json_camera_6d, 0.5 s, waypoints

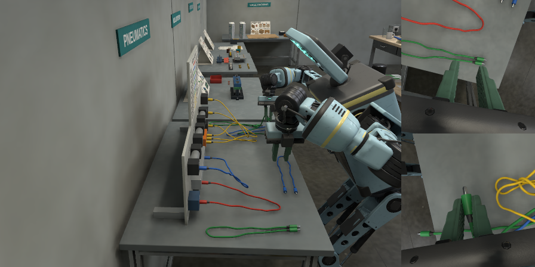R 364 -79 1726, -1 100 3, -100 -1 4, 12. L 252 74 1019, 1 78 62, 100 -1 -1, 26. Base. Camera 761, -2 -91 -40
{"right": {"position": [0.364, -0.079, 1.726], "rotation": [-0.044, 0.025, -0.999, -0.999, -0.009, 0.044], "gripper": 0.012}, "left": {"position": [0.252, 0.074, 1.019], "rotation": [0.005, -0.622, 0.783, 1.000, -0.008, -0.012], "gripper": 0.026}, "base": [0.000, 0.000, 0.000]}

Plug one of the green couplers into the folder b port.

{"right": {"position": [0.294, -0.175, 1.730], "rotation": [-0.519, -0.126, -0.845, -0.815, -0.224, 0.534], "gripper": 0.000}, "left": {"position": [0.252, 0.073, 1.018], "rotation": [0.004, -0.621, 0.783, 1.000, -0.008, -0.012], "gripper": 0.026}, "base": [0.000, 0.000, 0.001]}
